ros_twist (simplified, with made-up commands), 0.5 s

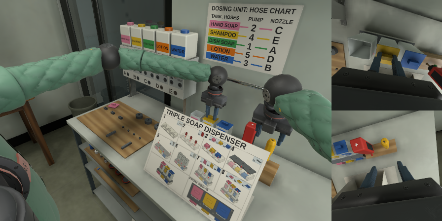R 766 -370 259, 33 1 -94, 1 -100 -1, 57. L 886 -86 160, 0 0 -100, 1 -100 0, 29. Base. Camera 163 -458 669, 62 58 -52, 68 -73 0

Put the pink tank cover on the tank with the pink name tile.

right_twist: {linear: {x: 0.000, y: 0.000, z: 0.000}, angular: {x: 0.00, y: 0.00, z: 0.00}}
right_gripper: {position: 0.057}
left_twist: {linear: {x: 0.000, y: 0.001, z: 0.027}, angular: {x: 0.00, y: 0.00, z: 0.00}}
left_gripper: {position: 0.040}
cmd_vel: {linear: {x: 0.000, y: 0.000}, angular: {z: 0.000}}
